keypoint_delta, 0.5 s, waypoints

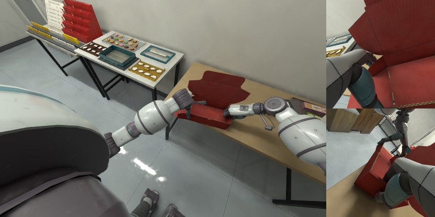R 419 677 412, -2 97 25, -94 -10 32, 0, tips 21 44 153, 25 67 152, 9 57 76. L 171 665 486, 20 98 -1, -9 1 -100, 119, tips 22 25 145, 30 -144 144, 6 -143 146. Base. Camera 721, 0 82 58, 100 0 0

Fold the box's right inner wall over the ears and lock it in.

R499525509505502487505504487t504530488i503483492m500499503 L501503502499501499499501499t500495501i499505502m500502501 B500500500
